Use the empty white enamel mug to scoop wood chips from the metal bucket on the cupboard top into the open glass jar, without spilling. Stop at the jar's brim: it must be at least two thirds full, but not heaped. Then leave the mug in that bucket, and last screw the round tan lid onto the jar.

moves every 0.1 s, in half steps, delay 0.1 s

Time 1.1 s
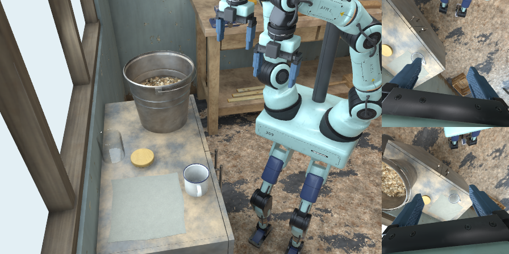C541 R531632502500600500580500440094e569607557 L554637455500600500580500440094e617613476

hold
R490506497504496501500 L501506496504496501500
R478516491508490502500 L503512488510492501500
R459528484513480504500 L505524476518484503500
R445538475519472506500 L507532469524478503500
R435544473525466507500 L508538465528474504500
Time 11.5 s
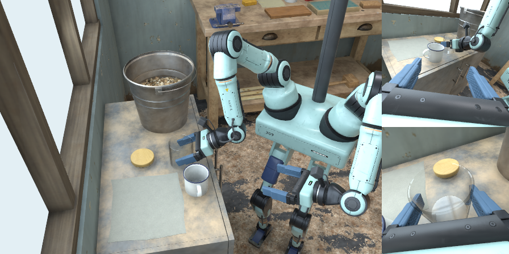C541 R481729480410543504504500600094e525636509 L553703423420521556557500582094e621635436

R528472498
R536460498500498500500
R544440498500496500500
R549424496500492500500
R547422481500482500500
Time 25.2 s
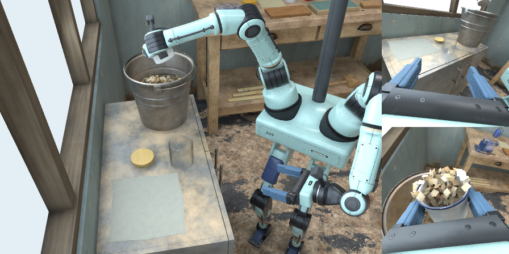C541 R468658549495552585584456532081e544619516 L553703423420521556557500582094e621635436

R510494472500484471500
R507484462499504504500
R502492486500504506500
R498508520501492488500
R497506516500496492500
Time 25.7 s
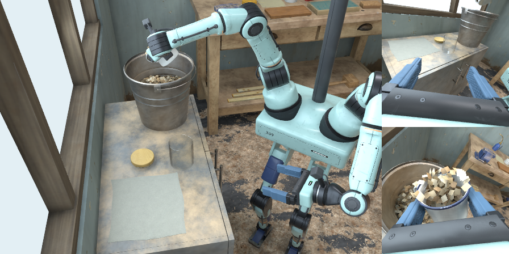C541 R470657544495552585576447537081e544619515 L553703422420521556557500582094e621635436

R501492484499508512500
R500492485500504508500e505504485
R499506516503492490500
R500508521502496492500
R502496492499510516500
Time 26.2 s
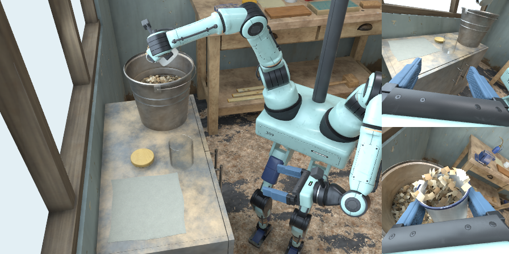C541 R469658547495552585573444539081e544618517 L553703422420521556557500582094e621635436

R505486474497528547500
R508486479497540566500
R507492496496548576500
R507496504496548576500
R505498504496534555500
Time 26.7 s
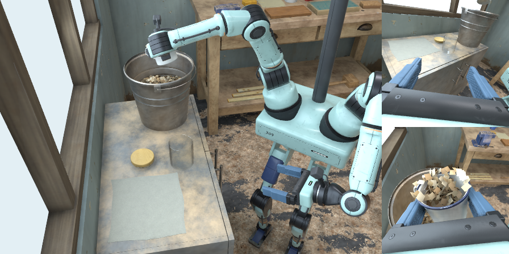C541 R471656544495552585598488513081e546620511 L553703423420521556557500582094e621635436

hold
R501500498500504506500
R500500500
hold
hold
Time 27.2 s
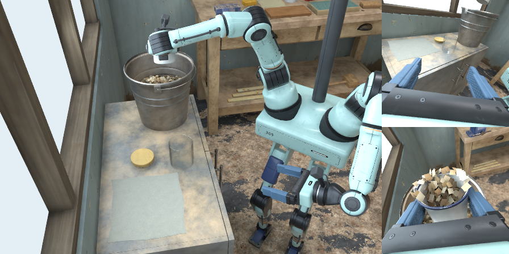C541 R471656544495552585600500506081e547620510 L553703423420521556557500582094e621635436

R500498500499500502500
hold
R500500500
hold
hold
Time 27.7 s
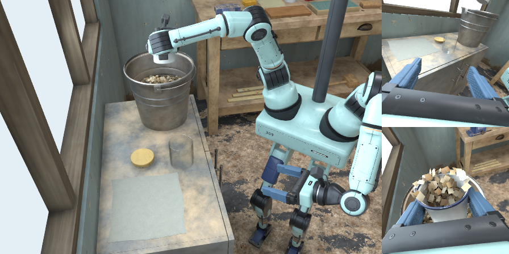C541 R471656544495552585600501506081e547620510 L553703423420521556557500582094e621635436

hold
R503498497500498500500
R508496479501492498500
R517494455499482498500
R526490424497470497500e555480497
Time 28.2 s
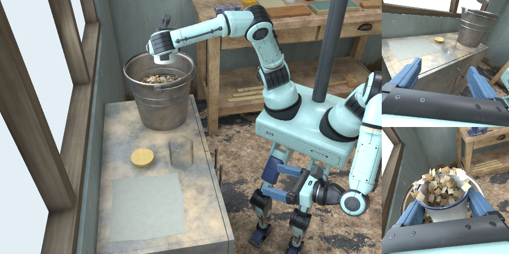C541 R472656542493553585600500509081e548619510 L553703423420521556557500582094e621635436

R535490404495462496500
R538494392495458496500
R538504390495458496500
R536520392495458496500
R535536394493458494500
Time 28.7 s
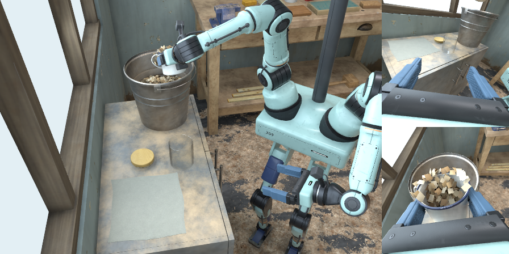C541 R480655519469556577592498539081e562615511 L553703423420521556557500582094e621635436

R532552399493458494500
R532564405493458496500
R531574409495460496500e535502487
R530580411495462496500e532506482
R527582414495464496500e528508477
